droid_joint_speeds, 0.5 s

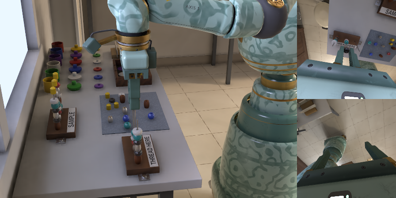R joints 1 120 20 136 -88 90 -157, 334 -307 276, 0 0 -100, 0 -100 0, 110. L joints 64 59 -33 62 108 -128 43, 516 571 142, 1 0 -100, 11 -99 0, 17. Torso joints 283. Camera 501 1329 520, -2 -90 -44, -100 2 -1

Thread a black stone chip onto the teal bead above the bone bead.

[0.00, 0.00, 0.00, 0.00, 0.00, 0.00, 0.00, 0.00, -0.04, -0.01, 0.01, -0.01, -0.04, 0.06, -0.04, 1.00, 0.000]
